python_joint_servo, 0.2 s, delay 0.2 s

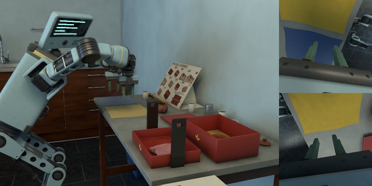R joints -15 141 49 99 119 -74 -47, 536 -256 123, 0 0 -100, 100 1 0, 38. L joints 130 12 -84 89 96 -98 -12, 505 5 110, -1 1 -100, -100 -1 1, 42. Torso joints 302. Base. Camera 171 -1700 479, 28 93 -22, 96 -29 1
right.servo_j([-0.269, 2.457, 0.848, 1.721, 2.077, -1.300, -0.814])
right.gripper.move(0.038)
left.servo_j([2.274, 0.214, -1.471, 1.553, 1.684, -1.705, -0.213])
left.gripper.move(0.042)
torso.move(0.302)
base.move(0.000, 0.000, 0.000)

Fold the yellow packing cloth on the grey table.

right.servo_j([-0.460, 2.462, 0.971, 1.678, 1.944, -1.297, -0.757])
right.gripper.move(0.035)
left.servo_j([2.224, 0.054, -1.519, 1.282, 1.615, -1.645, -0.333])
left.gripper.move(0.034)
